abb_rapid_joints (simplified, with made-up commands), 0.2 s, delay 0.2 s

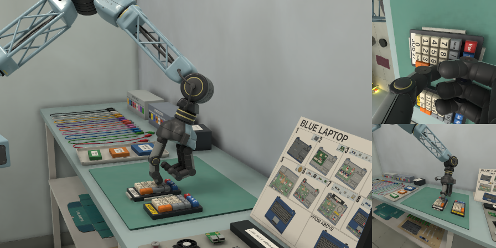R joints 5 49 -42 98 20 68 -41, 520 -362 60, -42 9 -90, 88 -19 -43, 0, tips 0 2 175, 30 14 132, 0 14 132, -30 14 133. Torso joints 438. Camera -205 -1581 561, 54 81 -24, 83 -56 -1
MoveAbsJ [4.8,48.9,-42.1,97.8,19.6,67.8,-41.2], v10, fine, tool0;
g_MoveTo 0.0;
Set_thumb [0.0,2.5,175.2];
Set_index [30.3,14.4,132.4];
Set_middle [0.0,14.1,132.2];
Set_ring [-30.3,14.0,132.5];
Set_torso [437.7];

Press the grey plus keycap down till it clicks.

MoveAbsJ [5.9,50.1,-41.3,98.1,20.1,66.2,-41.8], v30, fine, tool0;
Set_thumb [0.0,-0.7,176.1];
Set_index [30.3,14.4,132.6];
Set_middle [0.0,14.4,132.1];
Set_ring [-30.3,14.1,132.8];
